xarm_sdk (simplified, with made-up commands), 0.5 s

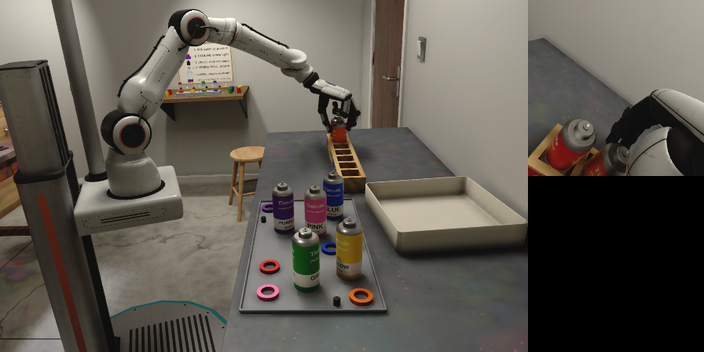R 807 167 110, 10 -5 -99, 94 -34 11, 46, tips 21 32 177, 33 99 178, 9 100 178, -14 60 80, -31 59 72. Base. Camera 142 -1244 517, 23 90 -36, 96 -27 -6
arm.set_servo_cartesian([807.5, 167.3, 109.7, 173.4, 0.9, 70.2])
arm.set_gripper_position(286)
arm.move_thumb(21.2, 32.5, 176.7)
arm.move_index(33.4, 99.3, 177.9)
arm.move_middle(8.7, 99.9, 178.0)
arm.move_ring(-14.0, 60.4, 79.8)
arm.move_little(-31.1, 59.4, 72.3)
base.move(0.0, 0.0, 0.0)

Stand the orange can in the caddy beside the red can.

arm.set_servo_cartesian([797.3, 146.2, 158.8, 173.5, 0.9, 70.2])
arm.set_gripper_position(394)
arm.move_thumb(21.2, 22.8, 176.7)
arm.move_index(33.4, 110.4, 177.9)
arm.move_middle(8.7, 109.8, 178.1)
arm.move_ring(-14.0, 56.4, 83.8)
arm.move_little(-31.2, 59.4, 76.3)
base.move(0.0, -0.2, 0.0)
